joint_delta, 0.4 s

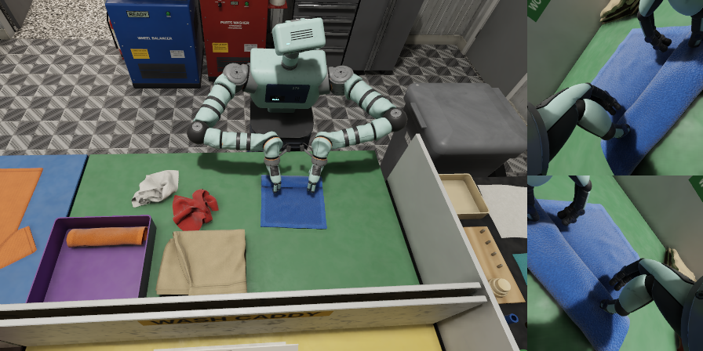R joints 83 47 -71 118 79 -100 112, 489 -52 829, -11 0 -99, 98 15 -11, 28, tips 12 19 104, 18 60 105, 3 60 105. L joints 96 59 -89 123 74 -80 110, 489 98 832, -9 0 -100, -98 17 9, 29, tips 13 -19 104, 18 -60 106, 3 -60 105. Torso joints 162. Base. Camera 1237 -173 1953, -58 5 -81, 2 100 5

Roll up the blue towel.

R501499500499501499500501t500500500i500499500m500500500 L506512501565442441581501t500501500i500500500m500499500
